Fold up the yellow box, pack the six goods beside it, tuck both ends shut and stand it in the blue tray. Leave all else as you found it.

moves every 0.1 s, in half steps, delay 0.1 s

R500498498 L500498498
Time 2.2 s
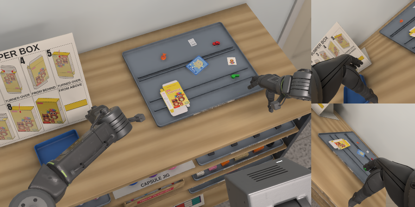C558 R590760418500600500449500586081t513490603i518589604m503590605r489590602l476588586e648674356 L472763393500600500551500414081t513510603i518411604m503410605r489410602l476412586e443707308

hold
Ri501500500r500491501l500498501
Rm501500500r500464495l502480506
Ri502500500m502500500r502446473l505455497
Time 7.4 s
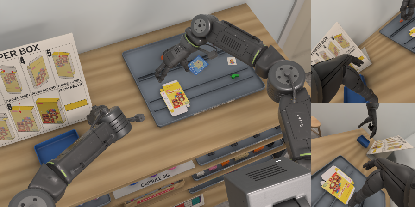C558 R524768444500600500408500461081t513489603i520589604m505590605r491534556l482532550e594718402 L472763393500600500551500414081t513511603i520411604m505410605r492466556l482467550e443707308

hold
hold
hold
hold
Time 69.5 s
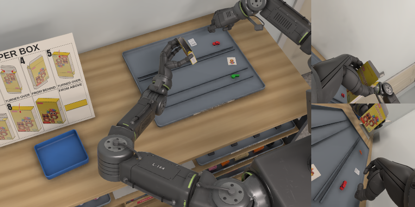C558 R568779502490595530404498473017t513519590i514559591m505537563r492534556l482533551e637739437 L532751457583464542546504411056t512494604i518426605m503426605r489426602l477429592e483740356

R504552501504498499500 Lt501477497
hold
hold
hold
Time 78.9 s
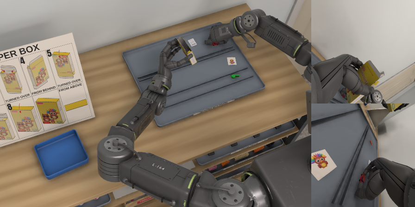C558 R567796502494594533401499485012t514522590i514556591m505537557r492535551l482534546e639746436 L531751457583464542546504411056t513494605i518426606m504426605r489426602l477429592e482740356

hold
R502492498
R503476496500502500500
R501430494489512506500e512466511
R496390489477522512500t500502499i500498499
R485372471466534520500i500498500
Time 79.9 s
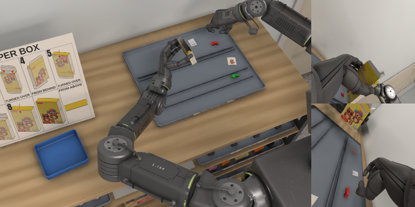C558 R564772495488599513401487511006t514526590i515551592m505537561r492534555l482533550e645737438 L531751457583464542546504411056t513494605i518426606m504426605r489426602l477429592e482740356

Rt501503500i501495500
Rt501503500i501495500
R501498496t500503500i500495500
Rt499500500i499500500
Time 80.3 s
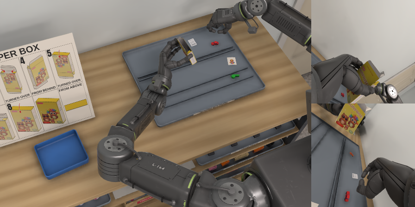C558 R563772495488599511402487512000t515530591i516545592m505537562r492534555l482533550e646737438 L531751457583464542546504411056t513494605i518426606m504426605r489426602l477429592e482740356

Rt500493500i499511500
Rt499488500i498516499
Rt500490500
hold
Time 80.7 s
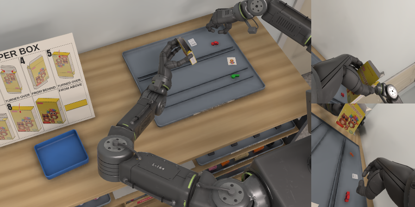C558 R563772494488599511402487512008t514525591i515553592m505537562r492534555l482533550e646737438 L531751457583464542546504411056t513494605i518426606m504426605r489426602l477429592e482740356

hold
hold
R509520508511488494500
R518552524527474485500
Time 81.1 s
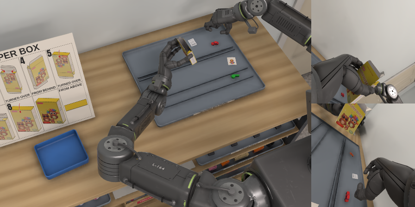C558 R563772494488599511402487511017t514519591i514560591m505537562r492534555l482533550e646737438 L531751457583464542546504411056t513494605i518426606m504426605r489426602l477429592e482740356

R524578531539464479500
R522590533541462480500
R518568522529472485500
R510540510
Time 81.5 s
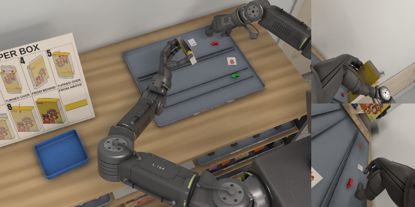C558 R567785501494595530401497490017t514519591i514560591m505537562r492534555l482533550e642741437 L531751457583464542546504411056t513494605i518426606m504426605r489426602l477429592e482740356

hold
R502500498502500498500
hold
hold
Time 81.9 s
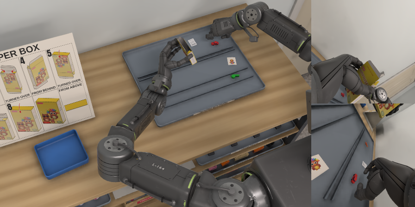C558 R568788502495594534401500486017t514519591i514560591m505537562r492534555l482533550e641743437 L531751457583464542546504411056t513494605i518426606m504426605r489426602l477429592e482740356

R501498496
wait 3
R498522498
R496544497500498500500
R495550497
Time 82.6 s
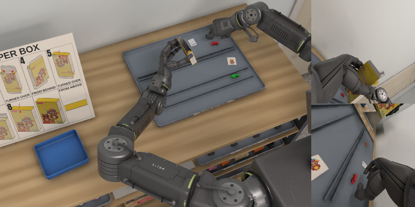C558 R568790502495594534401500486017t514519591i514560591m505537562r492534555l482533550e640744436 L531751457583464542546504411056t513494605i518426606m504426605r489426602l477429592e482740356

R496538497
R500520498
hold
hold
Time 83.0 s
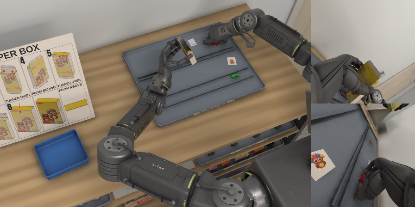C558 R567796502495594534401500485017t514519590i514560591m505537562r492534555l482533550e638746435 L531751457583464542546504411056t513494605i518426606m504426605r489426602l477429592e482740356

hold
Ri500500501
Rt500505500i500496501
hold
Ri501495500
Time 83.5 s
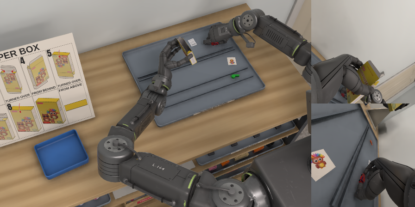C558 R567796502495594534401500485013t514522590i514558591m505537562r492534555l482533550e638746435 L531751457583464542546504411056t513494605i518426606m504426605r489426602l477429592e482740356

Ri501495500
Rt500498500i500499500
Rt500500499i500498499m500500498r500500499l500500498
Rt500502499i500497499m500500497r500500498
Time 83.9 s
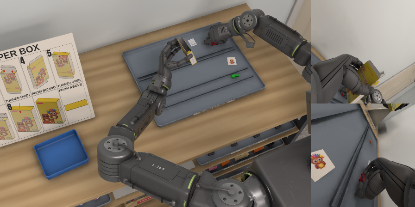C558 R567796502495594534401500485012t514522590i514556591m505537562r492534555l482533550e638746435 L531751457583464542546504411056t513494605i518426606m504426605r489426602l477429592e482740356

Rr500500497
Rm500500497l500500498
hold
Rr500501499l500501498
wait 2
R503492496
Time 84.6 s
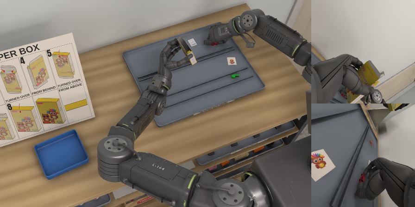C558 R567796502495594534401500485012t514522590i514556591m505537558r492534551l482534546e638746435 L531751457583464542546504411056t513494605i518426606m504426605r489426602l477429592e482740356

R503474496498502502500
R501430494489512506500
R496390487477522512500i501498500r499500499e518450514
R485374471466534518500t501501500i500498500
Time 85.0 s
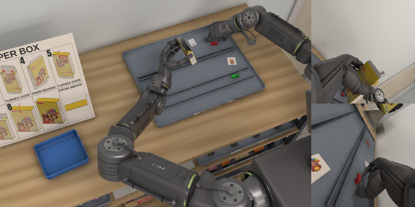C558 R566790502494595531401498489009t514524590i515554591m505537558r492535551l482534546e639745436 L531751457583464542546504411056t513494605i518426606m504426605r489426602l477429592e482740356

R476386455459540522500i500499501m500500505r500499504l501499504
R480426459468530518500t501504501i500496501 Lt502477497i499512500m499507499r501504500
R489462475482516511500
Rt500504500i501495500l500500501
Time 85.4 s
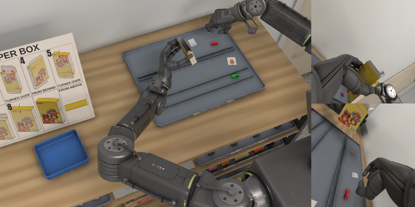C558 R563773495488599513401487510005t515526590i515551592m505537562r492534555l482533549e644737438 L531751457583464542546504411056t514494605i517426606m503426605r490427602l477429592e482740356

Ri501495500
Rt500503500i501495500 Lt499478497m501507499
Ri501495500
Rt500503500
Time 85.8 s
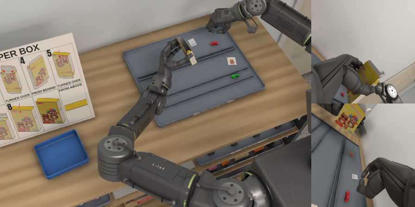C558 R563772495488599511402486511000t515530591i516545592m505537562r492534555l482533550e645737438 L531751457583464542546504411055t515494605i517426606m503426605r490427602l477429592e482740356

Rt500497500i499507500
Rt499491500i497514499
Rt499488501i497515500
Lt498478497
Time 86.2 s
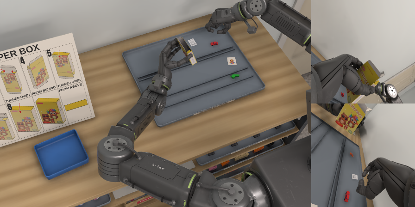C558 R563772495488599511402486511010t514524591i514555591m505537562r492534555l482533550e645737438 L531751457583464542546504411056t515494605i517426606m503426605r490427602l477429592e482740356

Rt500495500
hold
R504506501505496497500
R513534515520482490500
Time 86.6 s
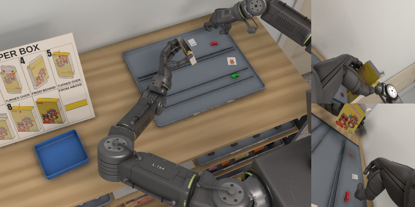C558 R563772495488599512401487511017t514519591i514559592m505537562r492534555l482533550e645737438 L531751457583464542546504411056t513494605i517426606m503426605r490427602l477429592e482740356

R519566526534468482500
R524586533541462480500
R521582529534468480500
R513554515523480488500
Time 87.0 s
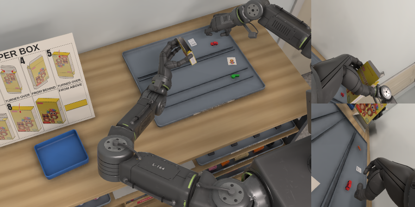C558 R566785501494595529401497490017t514519591i514559592m505537562r492534555l482533550e641742437 L531751457583464542546504411056t513494605i517426606m503426605r490427602l477429592e482740356

R507524505
hold
hold
hold
hold
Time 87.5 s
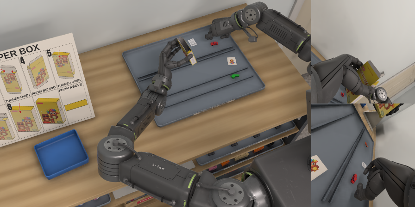C558 R567788502495594534401500486017t514519591i514559592m505537562r492534555l482533550e640743437 L531751457583464542546504411056t513494605i517426606m503426605r490427602l477429592e482740356

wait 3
R499520496500496500500
R497542495500492498500
R497550495500492498500
R498538498
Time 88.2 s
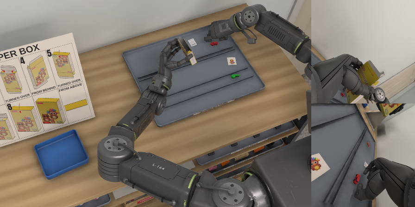C558 R566794502494594534402500483017t514519591i514559592m505537562r492534555l482533550e637745436 L531751457583464542546504411056t513494605i517426606m503426605r490427602l477429592e482740356

R500520498
hold
R503502496
hold
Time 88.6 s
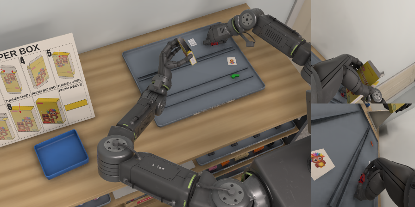C558 R566796502494594534402500482017t514519591i514560592m505537562r492534555l482533550e636746435 L531751457583464542546504411056t513494605i517426606m503426605r490427602l477429592e482740356

hold
Rt500505500i500495500
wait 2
Ri500495501
Rt500500499i500498499m500500499
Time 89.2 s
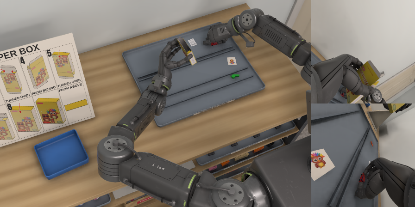C558 R566796502494594534402500482012t514522591i514556592m505537562r492534555l482533550e636746435 L531751457583464542546504411056t513494605i517426606m503426605r490427602l477429592e482740356

Rm500500497r500500498l500500498
Rt501503499i501497499
Rm500500497r500500497
Rm500500498l500500498
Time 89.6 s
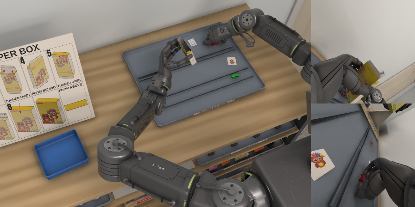C558 R566796502494594534402500482013t514521591i515556591m505537560r492534553l482533548e636746435 L531751457583464542546504411056t513494605i517426606m503426605r490427602l477429592e483740356

hold
hold
R503492496m500500499r500501499l500501499
R503476496498502502500 Lt499477497i501511499r499504500
R499430494489512506500
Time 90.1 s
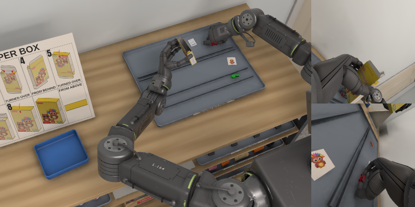C558 R566796502494594534402501482012t514521591i515556592m505537558r492534551l482533546e636746435 L531751457583464542546504411056t513494605i517426606m503426605r490427602l477429592e482740356

R496388487477524512500e520452514
R485372471464534517500e526450511
R477382453457542522500e531458510
R467398438452546525500e531474506
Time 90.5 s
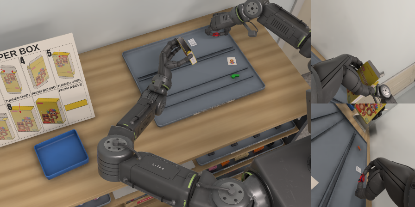C558 R564778499491597521400492497012t515521591i515555592m505537557r492534551l482534546e640740437 L531751457583464542546504411056t513494605i518426605m503426605r489427602l477429592e482740356

R464402434450548525500e532476502
R465406430450548525500e530480502
R465406430450548525500e526476503
R465408428450548525500e524474503
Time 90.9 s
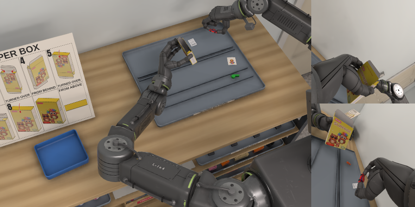C558 R558762487480598497406482529012t515521591i515555592m505537557r492534551l482534546e646735438 L531751457583464542546504411056t513494605i518426605m503426605r489427602l477429592e482740356

R463406427450548527500
R463406427450546527500
R463408429450546527500
R459418429450546525500
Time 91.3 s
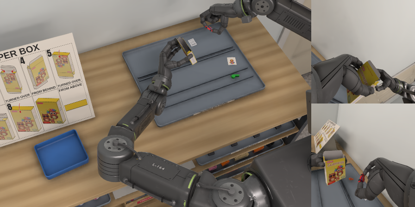C558 R550744472460588475424483562012t515521591i515555592m505537557r492534551l482534546e652729439 L531751457583464542546504411056t513494605i518426605m503426605r489427602l477429592e482740356

R449432429450548525500
R430464431450548525500
R415492436453546523500
R432506454466532518500e457508502
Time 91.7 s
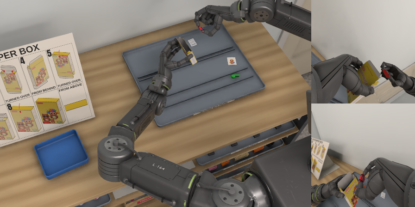C558 R541735462442574466444493582012t515521591i515555592m505537557r492534551l482534546e650727439 L532751457583464542546504411056t513494605i518426605m503426605r489427602l477429592e482740356

Re473504501
R491500492
R502498498
hold
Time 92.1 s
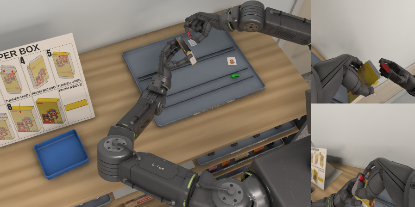C558 R534736457435567465453500588012t515521591i515555592m505537557r492534551l482534546e645728439 L531751457583464542546504411056t513494605i518426605m503426605r489427602l477429592e482740356

hold
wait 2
R502500500
hold
hold
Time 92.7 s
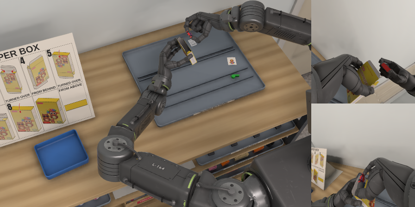C558 R534736458435567465453500588012t515521591i515555592m505537557r492534551l482534546e645728439 L531751457583464542546504411056t513494605i518426605m503426605r489427602l477429592e483740356

hold
R488510489502500500500
R477522483
R471532480504500501500
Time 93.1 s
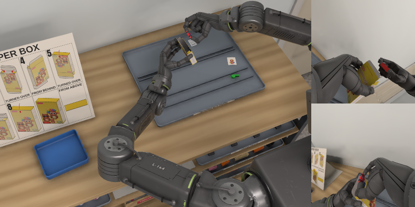C558 R533737457435567465453500588012t515521591i515555592m505537557r492534551l482534546e645728439 L531751457583464542546504411056t513494605i518426605m503426605r489427602l477429592e483740356

R479534484
R491532492
R504530499 Lt501477497i499511500r501504500
R508520502
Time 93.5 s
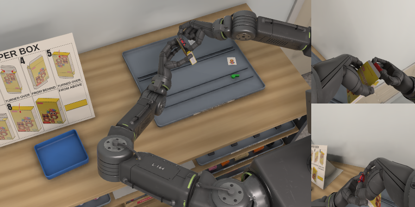C558 R529743455435567466453499588012t515521591i515555592m505537557r492534551l482534546e642732439 L531751457583464542546504411056t513494605i518426605m503426605r489427602l477429592e483740356

hold
R504500499
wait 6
Rt500501499i500498499
Rt499500500i500499500
Rt500499500i500501500
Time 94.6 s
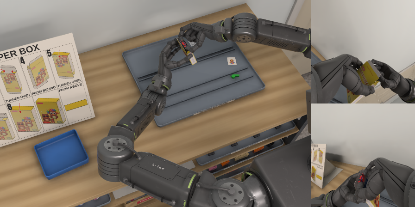C558 R530745456434567466453498588012t515521591i515555592m505537557r492534551l482534546e643733438 L531751457583464542546504411056t514494605i517426605m503426605r490427602l477429592e483740356

Rt500498500i500502500
Rt500497500i500504500 Lt499478497i500512500
Ri499504500m500500502r500500502l500500501
Rm500500504r500499502l501499502
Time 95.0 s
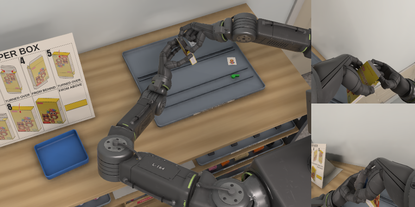C558 R530745456434567466453498588015t514520591i515557592m505537557r492534551l482534546e643733438 L531751457583464542546504411056t514494605i517426605m503426605r490427602l477429592e483740356

Rr500499503l500499503
R512486502t500500499m500500503r500500502l500499502
R529466510r500500502
R555448523502500500500t500498500i500503500l500500501e540472502
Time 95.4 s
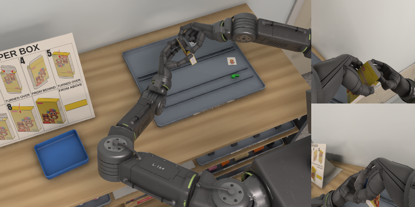C558 R530744456434567466453499588018t514518591i514560592m505537561r492534554l482533549e643733438 L531751457583464542546504411056t513494604i517426606m503426605r490427602l477429592e483740356

R583440533504496499500e561466500
R595462533509486494500
R589500524521468488500
R575538511530454482500
